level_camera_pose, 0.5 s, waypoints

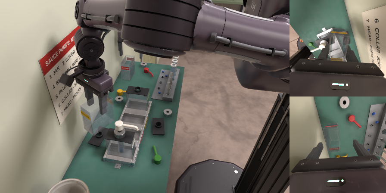R -67 562 1020, 0 100 0, 97 0 -24, 92. L -147 469 530, -4 100 0, -77 -3 64, 48. Base. Camera 1434, 0 63 77, 100 0 0
R483640505500600500597500476092 L463617382496600500423497564048 B500500500

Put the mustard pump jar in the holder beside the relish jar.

L480626406495600507483492598044
